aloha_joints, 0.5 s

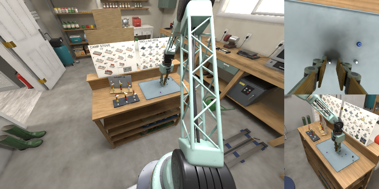R joints 24 49 92 0 39 -25, 802 -351 899, 0 0 -100, 0 -100 0, 28. Torso joints 150. Camera 57 182 1583, 67 -25 -70, -34 -94 0
[0.427, 0.850, 1.608, 0.001, 0.687, -0.428, 0.16, 0.150]

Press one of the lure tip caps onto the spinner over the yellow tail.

[0.419, 0.865, 1.617, -0.003, 0.660, -0.416, 0.16, 0.150]
